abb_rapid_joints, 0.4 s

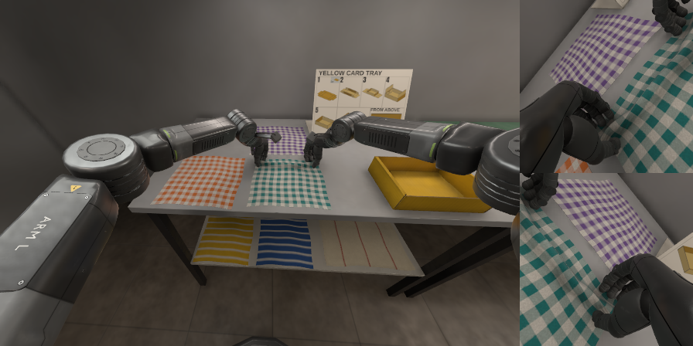R joints 114 25 -121 62 106 -38 14, 713 -165 855, 0 1 -100, 94 35 1, 26, tips 15 25 124, 21 67 126, 4 66 125, -13 67 121, -28 64 109. L joints 105 12 -103 56 84 -49 30, 711 33 855, 0 -1 -100, -94 34 0, 26, tips 15 -25 124, 22 -68 126, 4 -64 125, -12 -65 121, -28 -66 109. Torso joints 183. Base. Head 3 32. Camera 165 4 1272, 75 4 -66, 5 -100 -1
T_ROB_R: MoveAbsJ [113.9,25.1,-121.4,61.6,105.8,-38.4,14.1], vmax, fine, tool0;
T_ROB_R: g_MoveTo 26.3;
T_ROB_R: Set_thumb [14.7,25.2,124.3];
T_ROB_R: Set_index [21.4,67.2,125.8];
T_ROB_R: Set_middle [4.5,65.7,125.0];
T_ROB_R: Set_ring [-12.7,66.9,121.2];
T_ROB_R: Set_little [-27.6,63.9,108.8];
T_ROB_L: MoveAbsJ [105.0,12.1,-103.1,55.7,83.9,-49.5,29.9], vmax, fine, tool0;
T_ROB_L: g_MoveTo 25.6;
T_ROB_L: Set_thumb [14.7,-25.1,124.4];
T_ROB_L: Set_index [21.6,-67.5,125.9];
T_ROB_L: Set_middle [4.3,-63.8,125.2];
T_ROB_L: Set_ring [-12.5,-64.7,121.4];
T_ROB_L: Set_little [-27.6,-66.1,109.2];
Set_torso [183.1];
Set_base [0.0,0.0,0.0];
Set_head [3.0,32.0];

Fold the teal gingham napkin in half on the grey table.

T_ROB_R: MoveAbsJ [113.5,25.0,-121.6,61.4,105.8,-38.6,14.0], vmax, fine, tool0;
T_ROB_R: g_MoveTo 12.1;
T_ROB_R: Set_thumb [14.7,32.5,124.4];
T_ROB_R: Set_index [20.7,57.9,124.9];
T_ROB_R: Set_middle [4.5,59.2,125.0];
T_ROB_R: Set_ring [-12.7,60.5,121.2];
T_ROB_R: Set_little [-27.7,57.5,108.8];
T_ROB_L: MoveAbsJ [104.8,12.0,-103.3,55.5,83.9,-49.7,29.8], vmax, fine, tool0;
T_ROB_L: g_MoveTo 9.6;
T_ROB_L: Set_thumb [14.8,-32.9,124.4];
T_ROB_L: Set_index [21.2,-56.7,125.1];
T_ROB_L: Set_middle [4.3,-55.8,125.2];
T_ROB_L: Set_ring [-12.5,-56.7,121.4];
T_ROB_L: Set_little [-27.7,-58.0,109.2];
Set_base [0.0,-0.3,0.0];
